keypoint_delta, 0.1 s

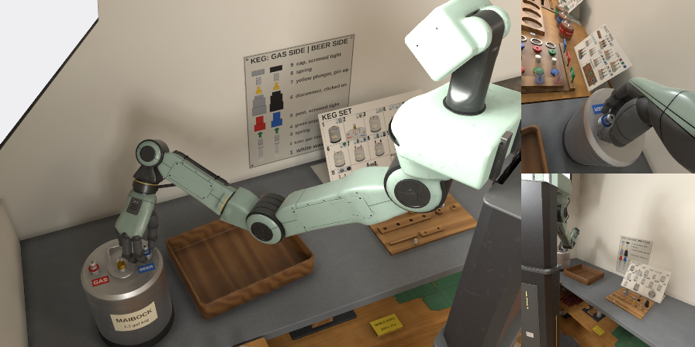R -331 1089 1004, 0 100 1, -43 0 -90, 30, tips 20 32 149, 31 80 150, 8 81 150, -14 48 80. Base. Camera 2115, -2 64 77, 100 3 0

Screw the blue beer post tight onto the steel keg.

R499499500493500494511500504t500505500i499496500m500495499r500500500 B500500500
